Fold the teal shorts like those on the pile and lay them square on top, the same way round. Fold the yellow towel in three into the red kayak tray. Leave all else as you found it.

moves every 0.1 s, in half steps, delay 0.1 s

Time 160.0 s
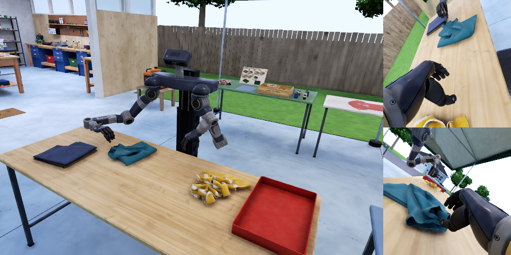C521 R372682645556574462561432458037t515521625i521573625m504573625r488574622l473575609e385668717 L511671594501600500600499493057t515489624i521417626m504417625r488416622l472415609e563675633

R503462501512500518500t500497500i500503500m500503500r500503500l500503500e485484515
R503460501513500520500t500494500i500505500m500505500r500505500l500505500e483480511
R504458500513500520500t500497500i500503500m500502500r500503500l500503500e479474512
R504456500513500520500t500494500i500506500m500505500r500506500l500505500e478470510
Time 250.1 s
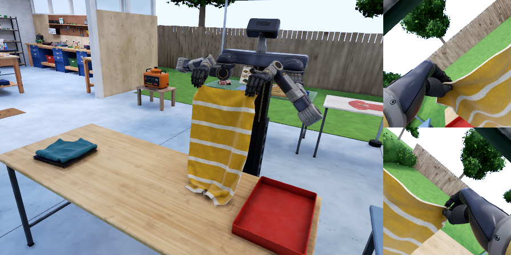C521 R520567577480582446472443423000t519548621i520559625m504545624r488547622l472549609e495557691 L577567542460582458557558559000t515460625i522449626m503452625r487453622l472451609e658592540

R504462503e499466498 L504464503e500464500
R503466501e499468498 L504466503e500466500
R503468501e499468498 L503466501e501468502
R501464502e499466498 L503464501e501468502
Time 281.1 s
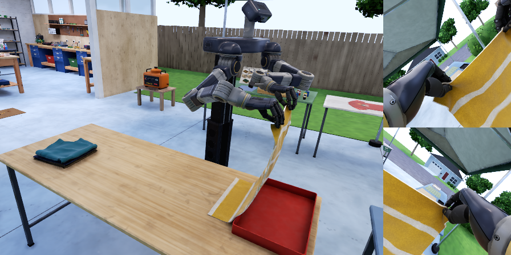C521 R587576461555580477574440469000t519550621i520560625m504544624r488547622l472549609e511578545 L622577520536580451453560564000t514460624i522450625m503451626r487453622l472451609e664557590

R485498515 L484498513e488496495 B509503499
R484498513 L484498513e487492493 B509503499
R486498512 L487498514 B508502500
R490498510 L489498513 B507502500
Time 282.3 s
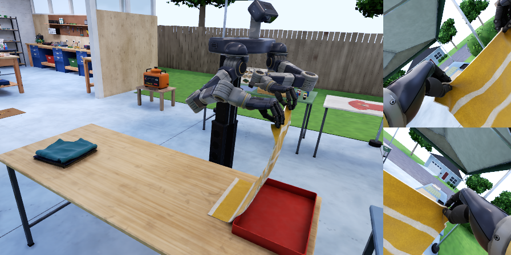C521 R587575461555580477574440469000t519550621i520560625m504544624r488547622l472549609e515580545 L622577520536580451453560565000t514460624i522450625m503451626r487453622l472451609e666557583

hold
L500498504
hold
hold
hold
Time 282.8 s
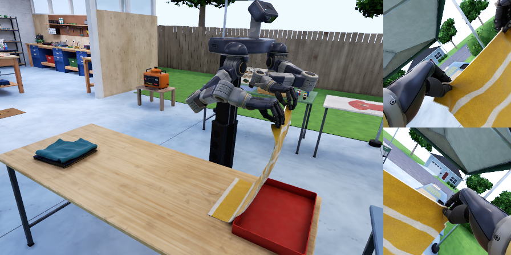C521 R587576461555580477574440469000t519550621i520560625m504544624r488547622l472549609e515580545 L622577520536580451453560565000t514460624i522450625m503451626r487453622l472451609e666557583

hold
hold
hold
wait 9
R507504501 L507506501
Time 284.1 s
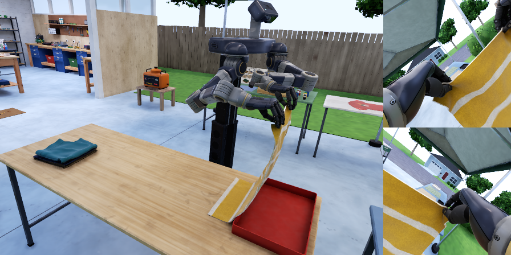C521 R587576461555580477574440469000t519550621i520560625m504544624r488547622l472549609e515580545 L622577520536580451453560565000t514460624i522450625m503451626r487453622l472451609e666557583

R514512497 L513512495501500502500
R522520490501500502500 L520520491
R529526486502500504500 L525526487501500502500
R531528485500500504500 L528528485503500501500
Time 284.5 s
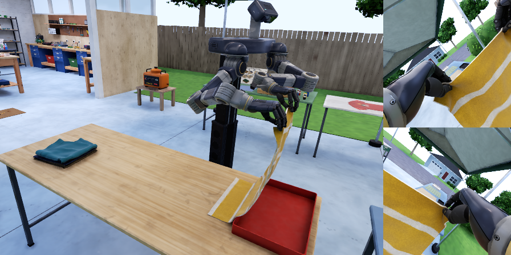C521 R590578459555580477574441469000t519550621i520560625m504544624r488547622l472549609e517581544 L624580518535580452453560565000t514460624i522450625m503451626r487453622l472451609e668559584

R529528486 L529528486504500503500
R527526487499500503500 L527528487502500504500
R527526487 L527528487501500502500e516508509
R529526486501500502500 L526528486501500502500e516504507
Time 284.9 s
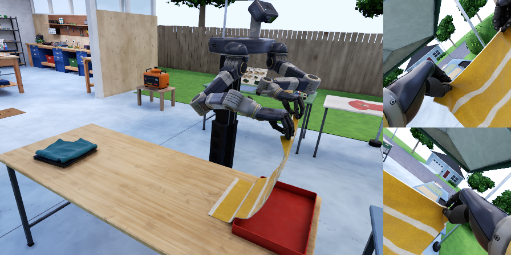C521 R596585455553582478576443468000t519550621i520560625m504544624r488547622l472549609e521582540 L631587514534582454452557566000t514460624i522450625m503451626r487453622l472451609e673562587

R529528486502500504500 L526528486502500504500
R531526485e518494479 L529528486504500503500
R531526485499500503500 L531526485
R529526486499500503500 L529526486501500502500
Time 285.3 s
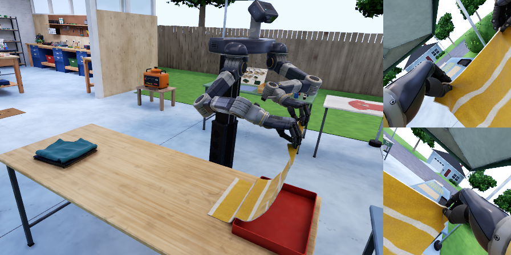C521 R603592451551583479577445468000t519550621i520560625m504544624r488547622l472549609e525582536 L637593510532583456451555567000t514460624i522450625m503451626r487453622l472451609e676563589

R529526486502500504500 L529528486501500502500
R529526486 L529526486501500502500
R529526486499500503500 L529526486501500502500
R529526486499500503500 L531528485504500503500
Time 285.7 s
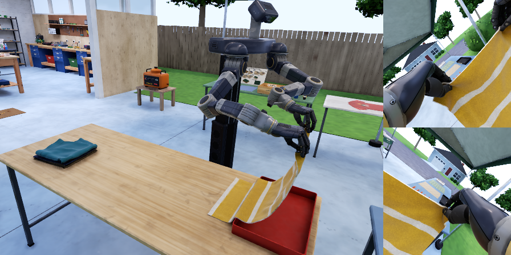C521 R610598447549585480578447467000t519550621i520560625m504544624r488547622l472549609e530582532 L643600506532584457450554568000t514460624i522450625m503451626r487453622l472451609e679566591

R528526485499500503500 L530528484e507502505
R528526485502500504500 L528526485501500502500
R529526486502500504500 L529526486502498504500
R530526488500502504500 L529528486504498503500
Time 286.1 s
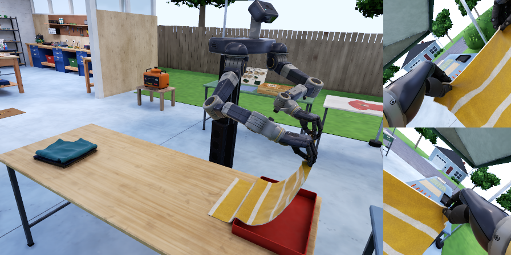C521 R616605443547586480579449467000t519550621i520560625m504544624r488547622l472549609e537582529 L649607502530586458449552569000t514460624i522450625m503451626r487453622l472451609e680567593

R529526486500502504500 L529528486504498503500
R529526486500500504500e535486476 L529528486502496504500
R529526486502500504500 L529526486502496504500
R522522490 L522520490
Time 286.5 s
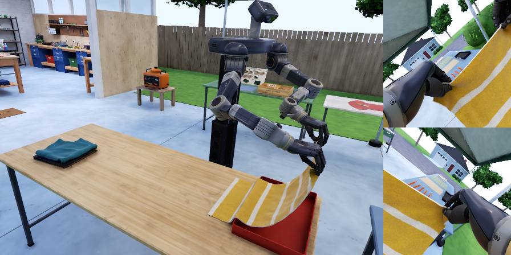C521 R622612439545587481581451466000t519550621i520560625m504544624r488547622l472549609e543581525 L656613498529588461447548569000t514460624i522450625m503451626r487453622l472451609e680569594

R515514494499500503500 L515514494
R507504501 L509506500500498500500
R502498504
L498498505500500500500
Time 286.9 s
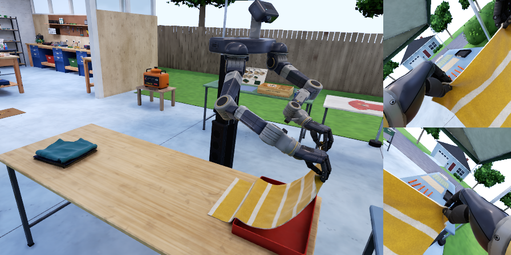C521 R626616437543588481581453466000t519550621i520560625m504544624r488547622l472549609e548580522 L660617496529588463445547569000t514460624i522450625m503451626r487453622l472451609e680570594

hold
hold
hold
R500500504 L502500504
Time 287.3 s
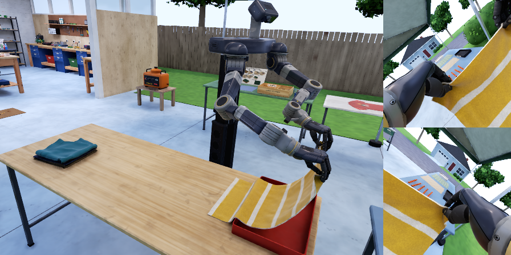C521 R626616437543588481581453466000t519550621i520560625m504544624r488547622l472549609e548580523 L659617496529588463445547569000t514460624i522450625m503451626r487453622l472451609e680570594

R500510504e505510497 L502510504e498506496
R500524504e504526495 L500526504e500522496
R500538504e505538497 L499538503e498538496
R499546503e508542498 L501546502e495544498
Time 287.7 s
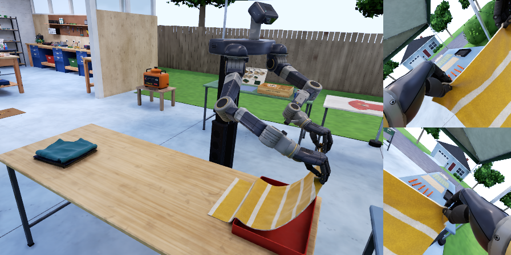C521 R626619437543588481581453466000t519550621i520560625m504544624r488547622l472549609e548583522 L660621496529588463445547569000t514460624i522450625m503451626r487453622l472451609e680573594

R500548504e511542499 L499548503e495546498
R501542506e508540498 L500542504e496542500
R500534504e505534497 L500534504e499538498
R500532504e504534495 L500534504e499538498
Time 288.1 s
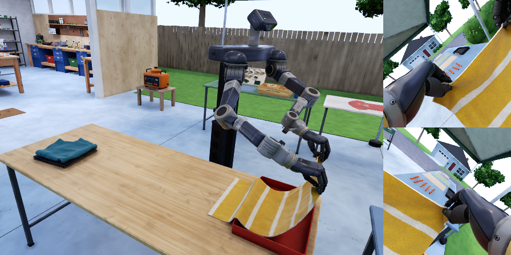C521 R626630437543588481581453466000t519550621i520560625m504544624r488547622l472549609e549593523 L660631496529588463445547569000t514460624i522451625m503451626r487453622l472451609e680583594

R500534504e504536495 L500536504e499538498
R500536504e505538497 L500538504e497540499
R499534503e505538497 L499536503e497538499
R500536504e505538497 L499538503e497540499
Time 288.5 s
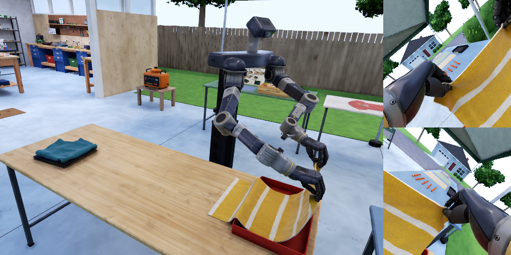C521 R626638437543588481581453466000t519550621i520560625m504544624r488547622l472549609e549601523 L660639496529588463445547569000t514460624i522451625m503451626r487453622l472451609e680591594

R500538504e505538497 L502538504e499540498
R500534504e504536495 L500534504e499538498
R500522504e502532495 L500522504e501532497
R500508504e502516495 L500510504
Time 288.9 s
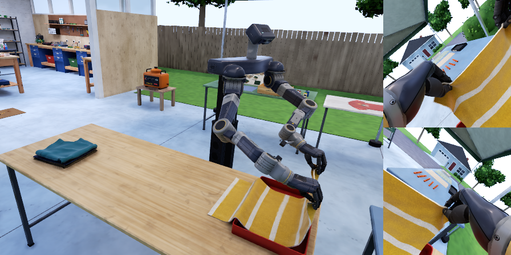C521 R626647437543588481581453466000t519550621i520560625m504544624r488547622l472549609e549610523 L660648496529588463445547569000t514460624i522451625m503451626r487453622l472451609e680600594

L502500504
hold
hold
L499500503
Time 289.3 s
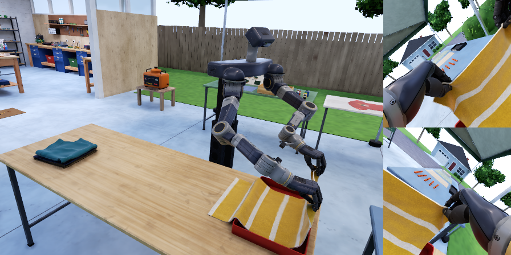C521 R626648437543588481581453466000t519550621i520560625m504544624r488547622l472549609e548612522 L660649496529588463445547569000t514460624i522451625m503451626r487453622l472451609e680602594

hold
hold
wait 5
R492502507 L495504507
R484506513 L486508512500498500500
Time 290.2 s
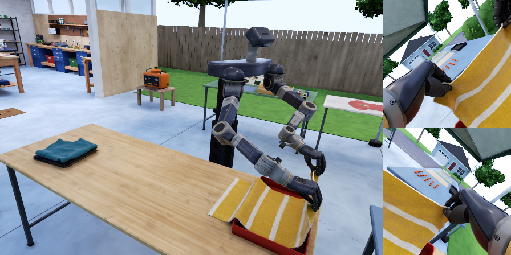C521 R626648437543588481581453466000t519550621i520560625m504544624r488547622l472549609e548612522 L660649496529588463445547569000t514460624i522451625m503451626r487453622l472451609e680602594

R476512518 L475514516
R469516522502500499500 L469518519500498500500
R467518523 L469520522502496499500
R467518523 L470518521
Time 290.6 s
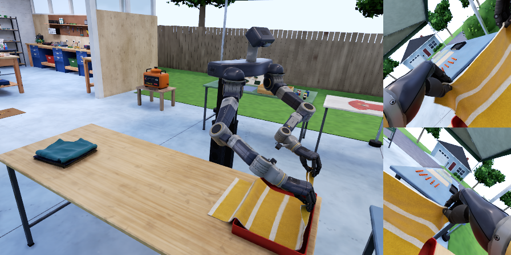C521 R621651440543588482581453465000t519550621i520560625m504544624r488547622l472549609e544615526 L655653498529588463445547569000t514460624i522451625m503451626r487453622l472451609e677604593

R470520524 L470520521501498502500
R470520524501498502500 L472520520501498502500
R470520521502500504500 L469522519504498503500e478506494
R470522521503500505500 L472524520505496504500e478504494
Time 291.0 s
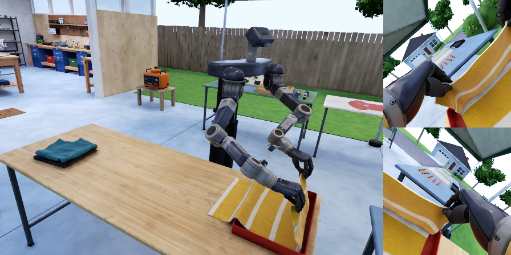C521 R614656444543589482581453465000t519550621i520560625m504544624r488547622l472549609e540619531 L648657502530589465443546568000t514460624i522451625m503451626r487453622l472451609e673608593

R470524521503500505500 L474522519505496504500
R470522521503500505500 L473522517505498504500
R473524522503500505500e482504512 L471524518505498504500
R472524520502500508500e483502514 L472524520505498504500
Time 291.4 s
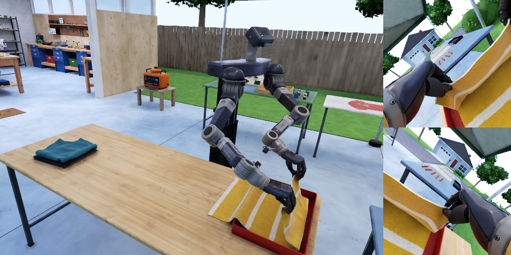C521 R607661448540590484583457464000t519550621i520560625m504544624r488547622l472549609e537622535 L642663506528591469440542568000t514460624i522451625m503451626r487453622l472451609e669609592

R469522519502502508500e487506514 L472524520505498504500
R472522520503502505500e490506515 L474522519505498504500
R475526521503500505500 L476526518505498504500
R476528518504500507500 L479528516505498504500
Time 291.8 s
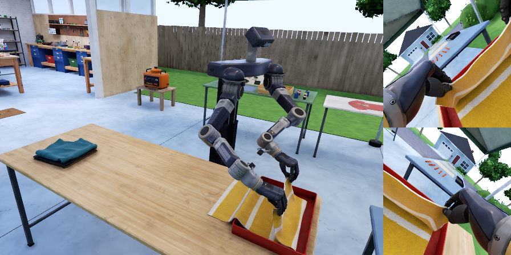C521 R601667452535592485584462462000t519550621i520560625m504544624r488547622l472549609e533623539 L635669510525593472438537569000t514460624i522451625m503451626r487453622l472451609e665612592

R476528518504500507500 L476530515506498506500
R476528518502500508500 L476530515506496506500
R477530517503502510500 L477530517506496506500
R477530517505502509500 L479528516506496506500
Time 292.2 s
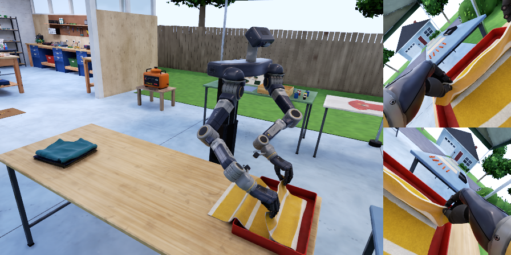C521 R595674455530595487586467461000t519550620i520560625m504544624r488547622l472549609e531625542 L630676513522595477435532569000t514460624i522451625m503451626r487453622l472451609e660615592

R477530517504500507500 L479528516506498506500
R477530517502500508500 L479530516506498506500
R477530517502502508500 L481530515506498506500e477502496
R479532516504502507500e496500505 L480530513506498506500
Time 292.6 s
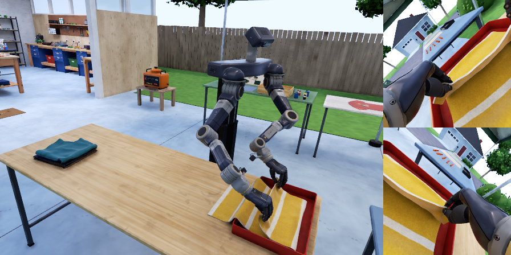C521 R589681458524597490588474460000t519551620i520561625m504544624r488547622l472549609e530626544 L625683516518597482432526569000t514460624i522451625m503451626r487453622l472451609e655617593

R483534514505500509500e497496499 L482532512506498506500
R483534514503500510500 L483534514508498507500
R484534513502502508500 L484534513508498507500
R484534513504502507500 L486532512506498506500
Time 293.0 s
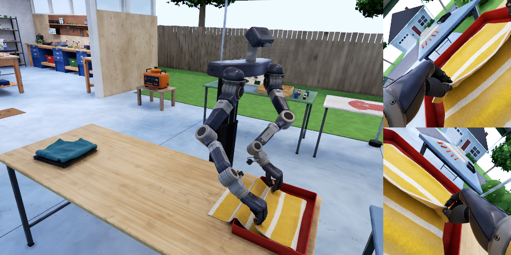C521 R585689461518598492589480458000t519551620i519561625m504543623r488547622l472549609e530627545 L621690518514598487430519569000t514460624i522451625m503451626r487453622l472451609e650618593

R486526512504502507500 L488524511503500505500
R491518509503500505500 L491516509502500504500
R497508506 L496508505
L499502503
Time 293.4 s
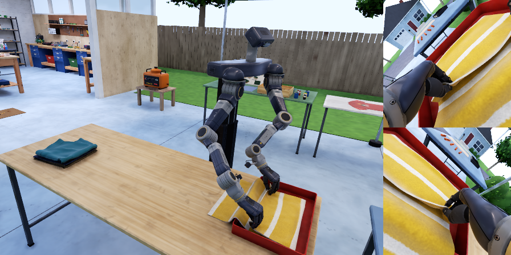C521 R582696463513599495589486457000t519551620i519561625m504543623r488547622l472549609e530628546 L618696520510599490429514569000t514460624i522451625m503451626r487453622l472451609e647620594

hold
hold
R499498503
hold
hold
L501500502
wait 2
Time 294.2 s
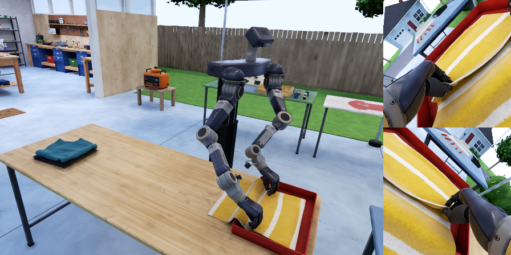C521 R582696463513599495589486457000t519551620i519561625m504543623r488547622l472549609e531628546 L618697520510599490429514569000t514460624i522451625m503451626r487453622l472451609e647620594

hold
R500496504t502526483i500476490m501494496r500501500l500501500 L500496504t507459476i496523487m502512493r500499500l500499500
R498496505498500501500t499511494i501484495m500502499r500505500l499505500 L498494505t504473488i498513494m502505496r500497500l500497500
R497496504t495491502i499494498m500512501r500508500l500508500 L498496505t501497498i499496499m501494499r500489501l500491500
R497494504t493485504i497497499m499514502r500510500l500510500 L497496504501498502500t500501500i498496500m500496499r500494500l500495500
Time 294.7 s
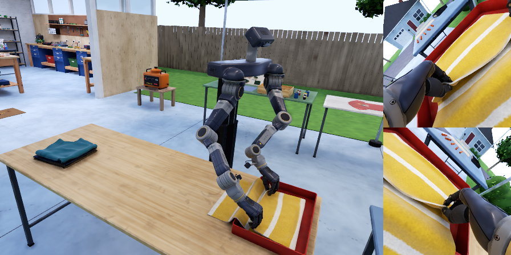C521 R582696464513599494589486457000t522551620i525561626m505543623r488549622l472551609e530628546 L618696520510599490429514569000t515460624i524450625m504450626r487452622l473450609e647620594

R497494504t493480504i498499499m500518503r500508500 L496496505t499508500i494487500m499490499r500490500l500491500
R497496504t493480504i498497499m500517504r500506500l500506500 L497496506500500500500t500507501i497494500m499494500r500496499l500495500
R498496505t496487502i498502500m500511502r500506500l500506500 L497496506t500509500i497491499m500492500r500493500l500493500
R498494505t500496500i500504500m500504500r500506500l500506500 L497496504t500504500i500497500m500497501l500495500
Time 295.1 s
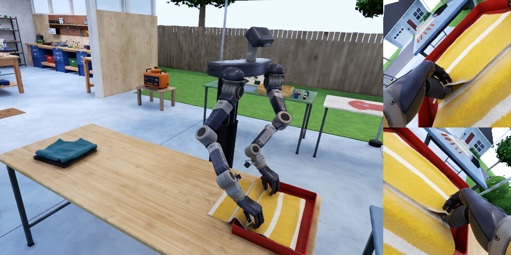C521 R581696464513599494589486457014t515532624i521560625m504562625r488559622l472561609e530628547 L617696521510599491428513569010t515465624i521440626m504441625r487441622l473440609e647620594

R498494505i501504500 L497494504t500504500i501496500m500496500r500495500l500494500
R498494505498502501500i501503500r500503500l500503500 L498494505t500503500m500497500r500496500l500495500
R496496505i500502500 L498496505
R494494506500500500500t501497500i500504500m500503500r500503500l500504500 L497496506t500503500i500497500m500497500r500496500l500496500
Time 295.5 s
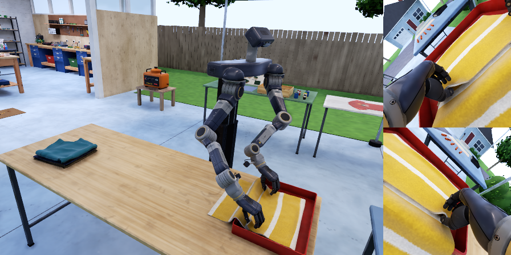C521 R580695464512599494589486457021t514528624i521564625m504566625r488565622l472567609e529628548 L616695521510599491429513569020t515470624i521435625m504436625r487436622l473434609e647620594

R491488509r500503500l500503500 L490490510t500503500m500497500
R486484512t500496500i500504500m500503500r500504500l500503500 L484484513t500504500i500497500m500497500r500497500l500497500
R484480513t500498500i500502500r500502500l500502500 L482478512i500498500m500498500r500498500l500498500
R486476512501500502500t500498500i500502500m500502500r500502500l500502500e482490505 L486476512501500502500i500498500m500498500r500498500l500498500
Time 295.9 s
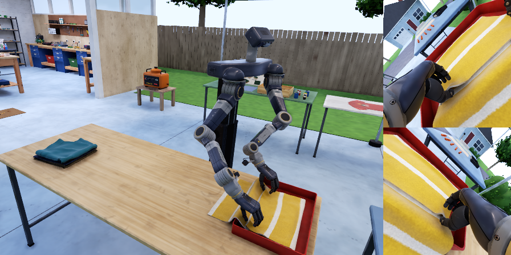C521 R578693465512599494589486457028t515525624i521568625m504568625r488569622l472570609e527628550 L614693523510599491429513569027t514474624i521432625m504432625r487432622l473430609e647620594

R489474508t500499500m500501500e480486502 L490474510501502502500
R492472507501500502500t500499500m500501500l500501500 L490474508501502502500t501501500i500498500m500498500r500499500l500499500
R493472508501500502500l500501500 L490474508503502501500i500499500m500499500r500499500
R491472509502500504500t500499500i500501500m500501500r500501500l500501500 L490472508504504503500t500502500i500499500m500499500r500499500l500499500
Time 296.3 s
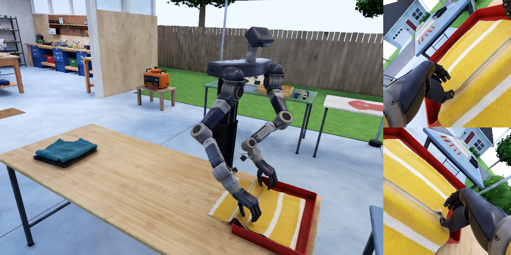C521 R576688467511599494589487456031t515524624i521570625m504570625r488571622l472572609e523626551 L611688524509599491429512569031t515476624i521430625m504430625r487430622l473428609e648619594

R493472508l500501500 L491472509
R493472508501498502500t500498500i500501500m500501500r500501500l500501500 L493472508501504502500i500499500m500499500r500499500l500498500e510488492
R494472506501498502500i500501500m500501500r500501500l500501500 L495472507501506502500t500501500
R496472505502498504500i500501500m500502500r500501500l500502500 L496472505501508502500t500501500i500498500m500499500r500498500
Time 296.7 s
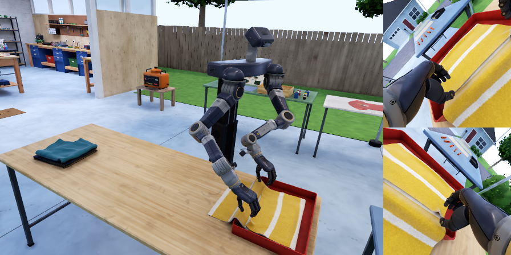C521 R574682468509599495590489457033t515523624i521571625m504571625r487571622l472573609e521624552 L609682526507599493431510571034t515477624i521429625m504429625r487429622l473427609e651617593

R497472504i500501500m500501500r500501500l500501500 L496472505504508503500i500499500m500499500
R497472504501498502500t500499500i500501500m500501500r500501500l500501500 L497472506504508503500t500502500i500499500m500498500l500499500
R496472505499496503500r500501500l500501500 L497472506501508502500m500499500
R497472506499496503500 L496472505501508502500
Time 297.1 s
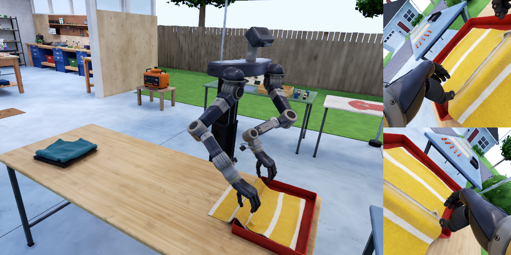C521 R573676469507600496590492458036t515522624i521572625m504572625r487573622l472575609e519622551 L608676526505600495435507576036t515478624i521428625m504428625r487427622l473425609e654616592

R498482505501498502500 L497482504
L499494503500502500500
hold
hold
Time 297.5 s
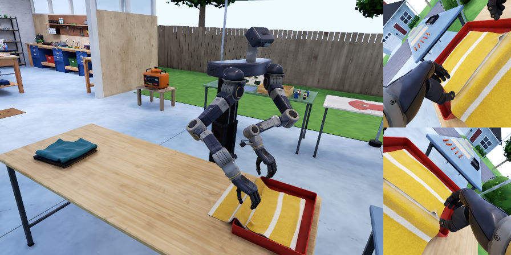C521 R572673469506600497591493460036t515521624i521572625m504573625r487573622l472576609e518621551 L608673527504600495438507578038t515480624i521427625m504427625r487427622l473425609e656615592

hold
L500498504
R501498502
hold
R500498500
hold
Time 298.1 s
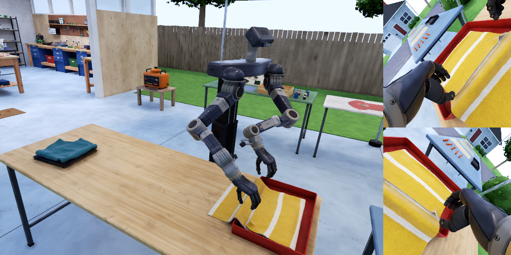C521 R573673469506600497591493460036t515521624i521572625m504573625r487573622l472576609e518620551 L608673527504600495438507578038t515480624i521427625m504427625r487427622l473425609e656615592

hold
hold
R501498506 L498498508500508500500
R503496510500498500500t500499500i500501500m500501500r500501500 L493496513500516500500i500499500r500499500
R504496511 L492494518503524501500
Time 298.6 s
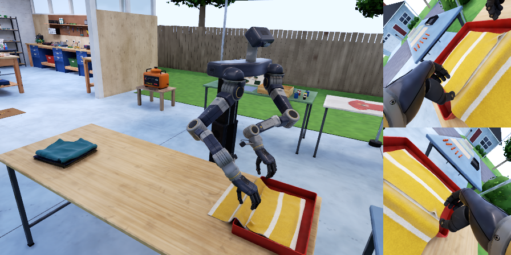C521 R573673469506600497591493460036t515521624i521572625m504573625r487573622l472576609e518620551 L607673527504600495440507580038t515480624i521427625m504427625r487427622l473425609e657615592

R503496514500496500500 L490494524503532501500m500499500l500499500e532496505
R503496514500496500500 L488494525503534501500
R503494514500496500500l500501500 L488494525503534501500t500501500
R503494514500496500500 L488494525503536501500
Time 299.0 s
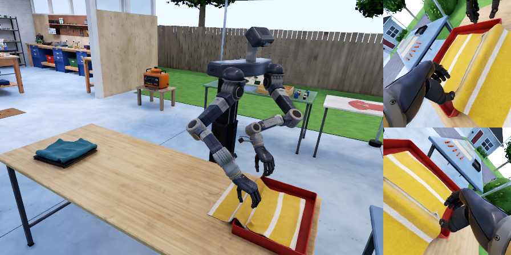C521 R573672471506600497592493462038t514520624i521573625m504574625r487574622l472576609e517621552 L605672531503600496459505591038t515480624i521427625m504426625r487426622l473424609e663615594

R503494514500496500500t501499500i500501500e494494501 L488494525501536502500i500499500
R503496514500496500500 L488494525501534502500
R503496514500494500500m500501500r500501500 L488494525502534499500r500499500l499499500e528490505
R504496516 L487494523502534499500e527488503
